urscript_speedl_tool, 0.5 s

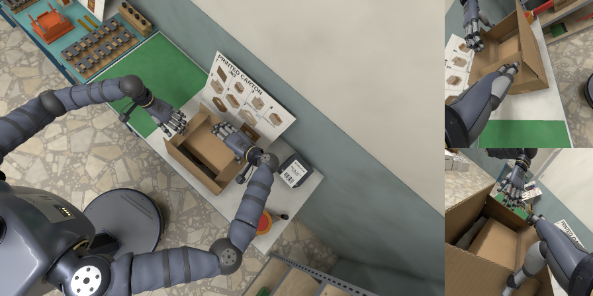R 127 902 271, -20 96 20, -67 -28 69, 96, tips 16 -37 106, 21 129 107, 4 131 108, -13 131 104, -31 125 83. L -132 923 365, -12 99 5, -93 -13 35, 27, tips 56 -104 74, 27 -143 97, 3 -147 108, -18 -145 97, -40 -123 85. Base. Camera 1969, 12 95 28, 99 -13 0

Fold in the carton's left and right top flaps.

speedl(in_tool([0.005, 0.047, 0.068, 0.12, -0.01, 0.00]), a=5) # right
rq_move(0) # right
set_thumb([-0.002, 0.002, 0.002]) # right
set_index([0.000, 0.000, 0.000]) # right
set_middle([0.000, 0.000, 0.000]) # right
set_ring([0.000, 0.000, 0.000]) # right
set_little([0.000, 0.000, 0.000]) # right
speedl(in_tool([0.014, -0.042, 0.041, -0.14, 0.00, 0.01]), a=5) # left
rq_move(171) # left
set_thumb([0.000, 0.000, 0.000]) # left
set_index([0.000, 0.000, 0.000]) # left
set_middle([0.001, -0.009, -0.009]) # left
set_ring([0.000, 0.000, 0.000]) # left
set_little([0.000, 0.000, 0.000]) # left
set_base([0.000, 0.000, 0.000])
